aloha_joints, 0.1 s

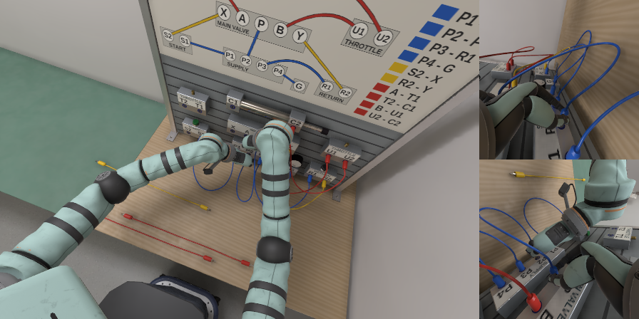R joints 78 16 -7 70 75 -120 -33, 680 -100 196, 54 -30 -79, 2 94 -34, 2, tips 12 30 104, 13 51 105, 5 38 53. L joints 80 19 -47 61 81 -55 -36, 674 -75 91, 54 -7 -84, -3 99 -10, 2, tips 11 -30 105, 13 -49 106, 5 -38 53. Torso joints 183. Base. Camera 255 -115 809, 50 8 -86, 33 -94 11
[1.391, 0.327, -0.823, 1.066, 1.410, -0.957, -0.635, 0.02, 0.011, -0.030, 0.105, 0.013, -0.049, 0.106, 0.005, -0.038, 0.053, 1.369, 0.276, -0.120, 1.225, 1.317, -2.100, -0.583, 0.02, 0.012, 0.030, 0.104, 0.013, 0.051, 0.105, 0.005, 0.038, 0.053, 0.183, 0.000, 0.000, 0.000]

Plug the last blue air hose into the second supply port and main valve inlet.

[1.393, 0.322, -0.821, 1.048, 1.412, -0.952, -0.648, 0.00, 0.013, -0.052, 0.096, 0.017, -0.028, 0.096, 0.005, -0.038, 0.053, 1.370, 0.276, -0.120, 1.219, 1.313, -2.094, -0.588, 0.00, 0.013, 0.043, 0.100, 0.015, 0.038, 0.101, 0.006, 0.038, 0.054, 0.183, 0.000, 0.000, 0.000]
